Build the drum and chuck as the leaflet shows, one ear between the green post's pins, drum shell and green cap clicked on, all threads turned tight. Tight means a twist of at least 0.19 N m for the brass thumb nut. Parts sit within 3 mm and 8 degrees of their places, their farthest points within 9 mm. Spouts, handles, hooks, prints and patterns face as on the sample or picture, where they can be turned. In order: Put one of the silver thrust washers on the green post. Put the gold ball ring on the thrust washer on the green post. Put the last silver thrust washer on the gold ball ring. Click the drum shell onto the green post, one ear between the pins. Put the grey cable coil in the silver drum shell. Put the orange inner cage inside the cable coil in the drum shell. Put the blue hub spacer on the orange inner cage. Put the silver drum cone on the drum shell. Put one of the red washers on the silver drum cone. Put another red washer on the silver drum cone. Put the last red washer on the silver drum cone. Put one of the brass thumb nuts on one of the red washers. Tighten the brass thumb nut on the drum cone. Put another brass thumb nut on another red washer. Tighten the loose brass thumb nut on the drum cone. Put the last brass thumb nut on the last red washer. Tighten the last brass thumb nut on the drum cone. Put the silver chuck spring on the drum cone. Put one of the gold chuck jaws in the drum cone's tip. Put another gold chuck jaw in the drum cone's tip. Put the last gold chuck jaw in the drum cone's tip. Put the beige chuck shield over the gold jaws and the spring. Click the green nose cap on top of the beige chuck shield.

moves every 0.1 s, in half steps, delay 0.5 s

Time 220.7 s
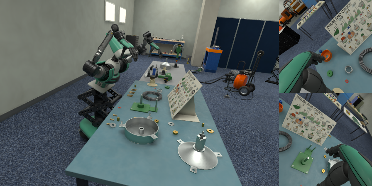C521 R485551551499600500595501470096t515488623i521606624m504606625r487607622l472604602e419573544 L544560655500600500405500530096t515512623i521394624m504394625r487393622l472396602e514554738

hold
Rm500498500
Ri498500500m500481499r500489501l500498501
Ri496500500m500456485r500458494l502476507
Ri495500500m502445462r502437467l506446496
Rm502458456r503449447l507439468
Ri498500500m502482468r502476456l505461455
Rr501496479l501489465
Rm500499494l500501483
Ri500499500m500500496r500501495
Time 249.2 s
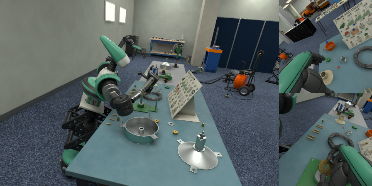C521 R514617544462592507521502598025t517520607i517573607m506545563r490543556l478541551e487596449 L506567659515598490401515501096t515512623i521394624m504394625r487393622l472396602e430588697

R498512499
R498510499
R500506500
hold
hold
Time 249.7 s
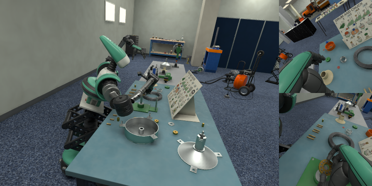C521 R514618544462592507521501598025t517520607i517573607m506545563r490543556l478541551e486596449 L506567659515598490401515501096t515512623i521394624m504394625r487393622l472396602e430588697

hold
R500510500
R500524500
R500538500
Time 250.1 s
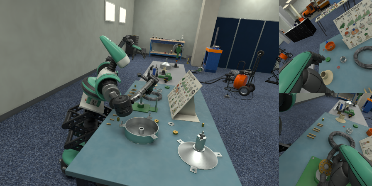C521 R514620544462592507521501598025t517520607i517573607m506545563r490543556l478541551e486596449 L506567659515598490401515501096t515512623i521394624m504394625r487393622l472396602e430588697

R498548499
R500550500
R500548500t500507498i501493498
R498536499t500502500i500498500
R498524499t500499500i500501500
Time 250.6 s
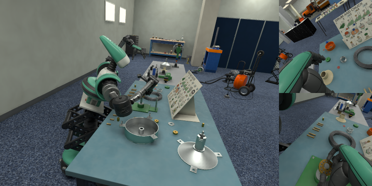C521 R514623544462592507521501598025t517520607i517573607m506545563r490543556l478541551e485597448 L506567659515598490401515501096t515512623i521394624m504394625r487393622l472396602e430588697

R500512500t500498500i500501500
Rt499498500i500502500
Rt498498500i500503500
Rt499495502i499505502m500499502r500499501l500499501
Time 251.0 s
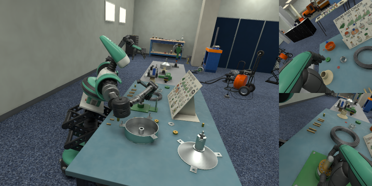C521 R514633544461592507521501598025t517520607i517573607m506545563r490543556l478541551e484598448 L506567659515598490401515501096t515512623i521394624m504394625r487393622l472396602e430588697

Rt499496502m500499506r500499502l500499504
Rt500498501m500498507r500498506l500499503
Rm500499507r500499504l501499506
Rm500500506r500499506
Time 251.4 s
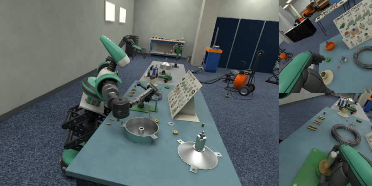C521 R514636544462592507521501598027t517518607i517574607m506545563r490543556l478541551e483599448 L506567659515598490401515501096t515512623i521394624m504394625r487393622l472396602e430588697

Rr500499505l501499504
Rr500499503l500500502
Rm500500501r500500502
Rr500500501
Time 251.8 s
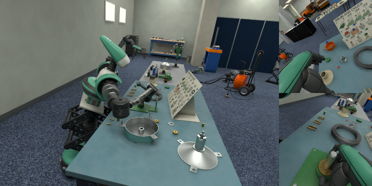C521 R514637544462592507521501598033t516514609i516579609m506544566r490542558l478540553e483599448 L506567659515598490401515501096t515512623i521394624m504394625r487393622l472396602e430588697

R500496500
R500476500
R500454500
R498434499
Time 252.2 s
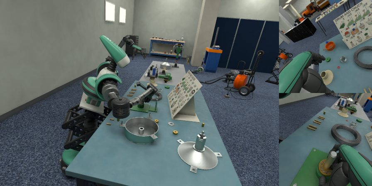C521 R514637544462592507521501598033t516514608i516579609m506543574r490540565l478539559e483599448 L506567659515598490401515501096t515512623i521394624m504394625r487393622l472396602e430588697

R498422499
R500410500
R499410502
R499442502
hold
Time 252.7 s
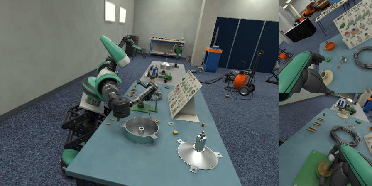C521 R514633544462592507521501598033t516514608i516579609m506543574r490540566l478539559e484598448 L506567659515598490401515501096t515512623i521394624m504394625r487393622l472396602e430588697

hold
hold
B500502498
B500507490
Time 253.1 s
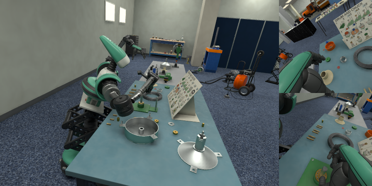C521 R514614544462592507521501598033t516514608i516579609m506543574r490540566l478539559e488596449 L506567659515598490401515501096t515512623i521394624m504394625r487393622l472396602e430588697

B500514479
R499498502 B501522467
B501529457
B502535448
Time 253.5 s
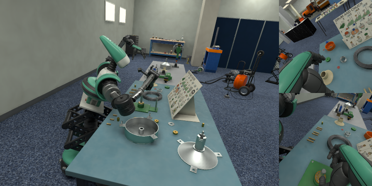C521 R514611544462592507521502598033t516514608i516579609m506543574r490540566l478539559e488595450 L506567659515598490401515501096t515512623i521394624m504394625r487393622l472396602e430588697

B503540440
B503545433
B503548427
B504550424
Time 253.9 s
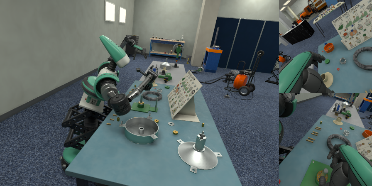C521 R511611544462592509526501596033t516514608i516579609m506543574r490540566l478539559e481595451 L510567659514598489401515506096t515512623i521394624m504394625r487393622l472396602e437588701

B505552422
B504553421
B504552421
B504550425
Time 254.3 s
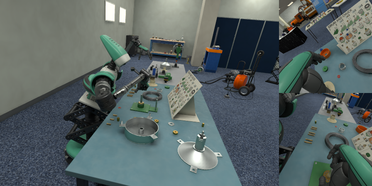C521 R505611545464592515543501590033t516514608i516579609m506543574r490540566l478539559e458595459 L523567658512598487404515523096t515512623i521394624m504394625r487393622l472396602e459588713

B504547430
B503542435
B502537442
B501532451
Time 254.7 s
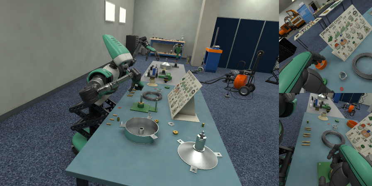C521 R496611547469592523563502578033t516514608i516579609m506543574r490540566l478539559e431595475 L541567653509598484412515545096t515512623i521394624m504394625r487393622l472396602e490588721

B501526461
B501519472
B500512483
hold
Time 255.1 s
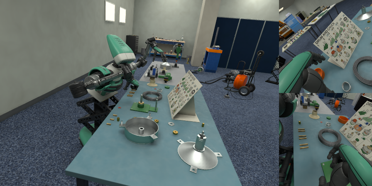C521 R489611552475592529578502563033t516514608i516579609m506543574r490540566l478539559e410595494 L555567646505598483424515563096t515512623i521394624m504394625r487393622l472396602e520588723

hold
hold
hold
hold
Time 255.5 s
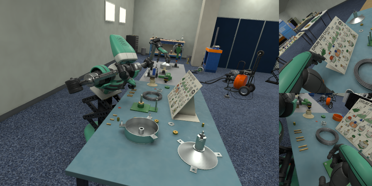C521 R485611555478592532585502553033t516514608i516579609m506543574r490540566l478539559e400595507 L563567640503598482432515572096t515512623i521394624m504394625r487393622l472396602e537588720

hold
hold
R501500498t500501499i500500499
R513500492i500499498
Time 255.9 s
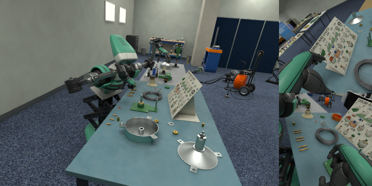C521 R485611555479592532586501552033t516514608i516579609m506543574r490540566l478539559e399595509 L563567639503598482433515573096t515512623i521394624m504394625r487393622l472396602e539588720

R528502480500504500500t500501499
R552502462500512500500
R571502449500520500500
R581504441501528498500
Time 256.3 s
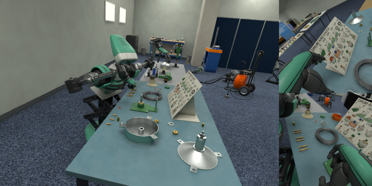C521 R485611555479592532586502552033t516514608i516579609m506543574r490540566l478539559e399595509 L563567639503598482433515572096t515512623i521394624m504394625r487393622l472396602e539588720

R586504437501536498500
R587504435499540497500e539494492
R587504435499540497500
R587504435499540497500
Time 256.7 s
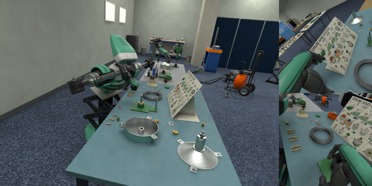C521 R493611549481592534588502547031t516515607i516578607m506543574r490540566l478539559e403595507 L563567639503598482433515572096t515512623i521394624m504394625r487393622l472396602e539588720

R588504436500540500500
R588504436501540498500
R588502436499540497500e555490501
R587504435499540497500e558486503
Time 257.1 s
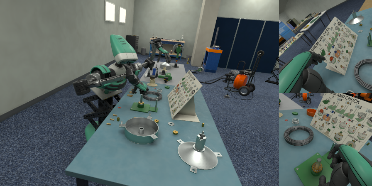C521 R512613535490592538597501523031t516515607i516578607m506543574r490540566l478539559e413596505 L563567639503598482433515572096t515512623i521394624m504394625r487393622l472396602e539588720

R588502436499540497500e559486506
R587506438499540497500
R587508438499540497500
R586516437499540497500
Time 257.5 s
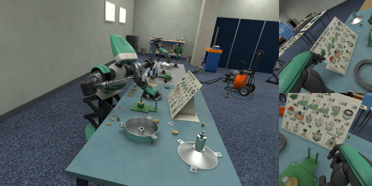C521 R531614521501592540600501494031t516515607i516578607m506543574r490540566l478539559e425595504 L563567639503598482433515572096t515512623i521394624m504394625r487393622l472396602e539588720

R582528442500540500500
R571552451500538500500
R557572461499534497500e542512516
R533578476499526497500
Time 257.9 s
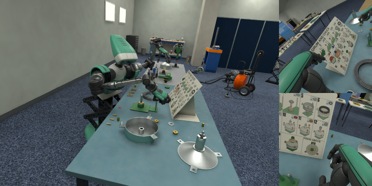C521 R550615508513592538594501466031t516515607i516578607m506543574r490540566l478539559e438593505 L563567639503598482433515572096t515512623i521394624m504394625r487393622l472396602e539588720

R511570491499514497500
R501556498498506499500
R498536499
R499516502
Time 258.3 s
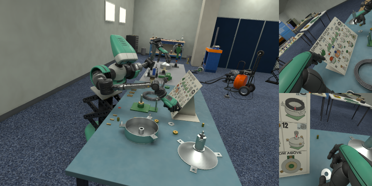C521 R567623496523591533581501442031t516515607i516578607m506543574r490540566l478539559e453593509 L563567639503598482433515572096t515512623i521394624m504394625r487393622l472396602e539588720

hold
R500500500
hold
hold
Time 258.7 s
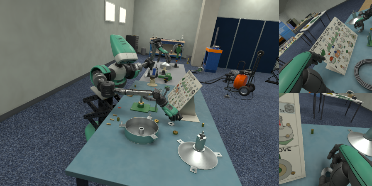C521 R570637493527591531575500434031t516515607i516578607m506543574r490540566l478539559e455598510 L563567639503598482433515572096t515512623i521394624m504394625r487393622l472396602e539588720

R494506494
R489514488
R488526485
R492534487
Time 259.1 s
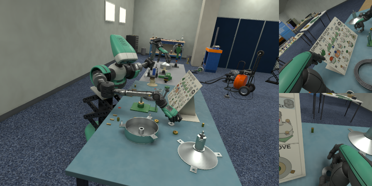C521 R570638493527591530575500434031t516515607i516578607m506543574r490540566l478539559e455599510 L563567639503598482433515572096t515512623i521394624m504394625r487393622l472396602e539588720

R496532492
R498520499
R499508502
hold
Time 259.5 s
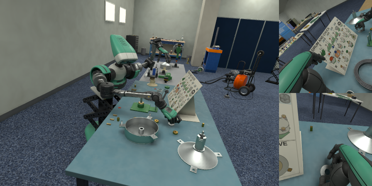C521 R569641492527591531575500434031t516515607i516578607m506543574r490540566l478539559e454600509 L563567639503598482433515572096t515512623i521394624m504394625r487393622l472396602e539588720

hold
Rt500502499i501497500
R502506501t500505499i501495500
hold
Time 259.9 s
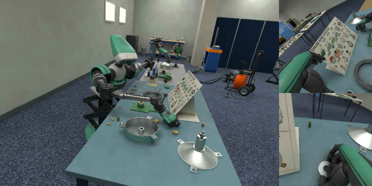C521 R568646490527591531575500434031t516515607i516578607m506543574r490540566l478539559e453602509 L563567639503598482433515572096t515512623i521394624m504394625r487393622l472396602e539588720

R500506500t500505500i500495500
Ri500495500
Rt499500500i500499500
Rt499503499i501497499m500500498r500500499l501500499
Rm500500497r500500497l501500498
Rt499504499i500496499m500500497l501500497
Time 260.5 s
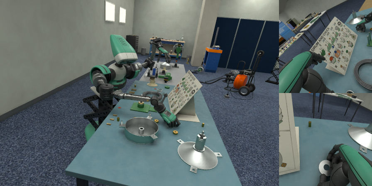C521 R568646490527591531575500434026t517518606i517575607m506543574r490540566l478539559e454602509 L563567639503598482433515572096t515512623i521394624m504394625r487393622l472396602e539588720

Ri500495499m500500497r500500497
Rt499505499i500494498m500500497r500500497l500500498
hold
Rt499506499i501493498m500500497r500501498l500501498
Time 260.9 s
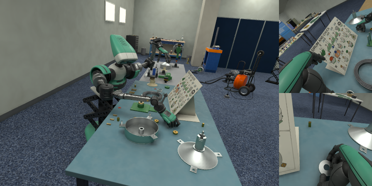C521 R568646490527591531575500434024t517519606i517573607m506543574r490540566l478539559e453603509 L563567639503598482433515572096t515512623i521394624m504394625r487393622l472396602e539588720

R500504500
R500500500t499508498i501492497m500500497r500501498l500501498
R499494502
R499486502t499509498i501491497m500501498r500501497l500501498
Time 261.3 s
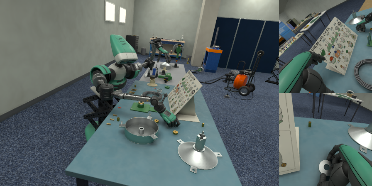C521 R568646490527591531575500434024t517520606i516573607m506543569r490540561l479540556e453603509 L563567639503598482433515572096t515512623i521394624m504394625r487393622l472396602e539588720

R499472502t499506498i501493498m500501498l500501498e498482499
R493444507500496500500t500503499i501496499
R484420516500490500500r500501499
R469418532500480500500
R450428549500472500500t500504499i501495499
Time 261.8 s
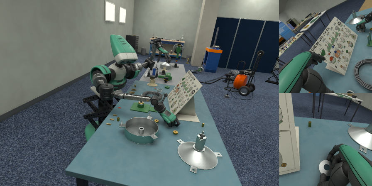C521 R568646490527591531575500434024t517520607i516573607m506543565r490541559l478541553e453602509 L563567639503598482433515572096t515512623i521394624m504394625r487393622l472396602e539588720

R439442562500468500500t500505498e443484484
R432456570500468500500t500506498i501494498e438488485
R428468575500468500500t500507498i501493497e438494488
R428474575502468501500t500507498i501492497m500501499r499501499e441500492
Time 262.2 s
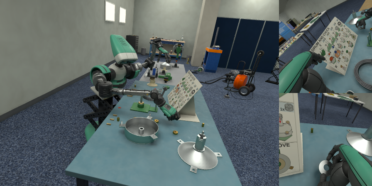C521 R566633493525591532579500438024t517520607i517573608m506544564r490542557l478542552e452598508 L563567639503598482433515572096t515512623i521394624m504394625r487393622l472396602e539588720

R427474576502466501500t500508498i501491497e448500494
R425476575502466501500e447502496
R425478575502466501500e451500498
R427476576502468501500
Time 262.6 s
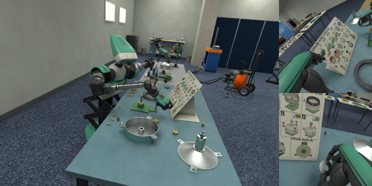C521 R552622507518592536590499457024t517520606i517573608m506544564r490542557l478542551e440594505 L563567639503598482433515572096t515512623i521394624m504394625r487393622l472396602e539588720

R429476577502468501500
R431482574502470501500
R438490564500478500500
R448500552500488500500
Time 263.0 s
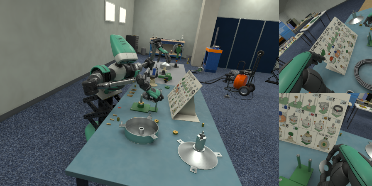C521 R536617523509591540598499480024t517520607i517573608m506545563r490543556l478542551e428594504 L563567639503598482433515572096t515512623i521394624m504394625r487393622l472396602e539588720

R468510534501494503500
R486516517
R497512505t501507498i501492497l500500499
Rt500504498i500495498
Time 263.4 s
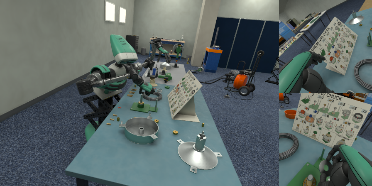C521 R523613538501591541600499499024t517520607i517573608m506545563r489543556l478542551e419594504 L563567639503598482433515572096t515512623i521394624m504394625r487393622l472396602e539588720

Rt500503499i500496499l501500500
Rm500499501r500500501
R500500500498500499500
R499500502491500499500l500499501
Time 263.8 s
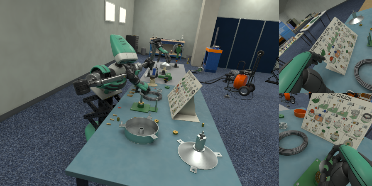C521 R515615545498592540600500505024t517520607i517573608m506545563r489543556l478542551e413595505 L563567639503598482433515572096t515512623i521394624m504394625r487393622l472396602e539588720

R498500503479500498500
R498498506469500499500
R500500507465500498500e514476500
R498502506472500498500
R498504503484500499500
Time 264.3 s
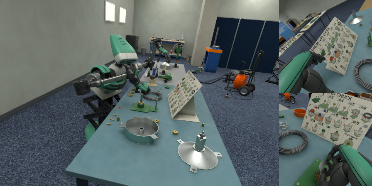C521 R515615545498592540600500505024t517520607i517573608m506545563r490543557l478542551e413595505 L563567639503598482433515572096t515512623i521394624m504394625r487393622l472396602e539588720

R499504502493500500500
R500502500
hold
hold
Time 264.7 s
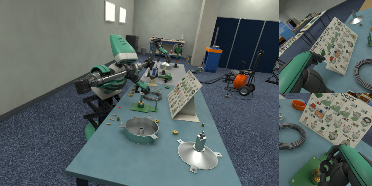C521 R515616545499597524600500505024t517520607i517573608m506544564r490543557l478541552e415593505 L563567639503598482433515572096t515512623i521394624m504394625r487393622l472396602e539588720

R498506499
R498512499498500499500
R498514499
R500512500
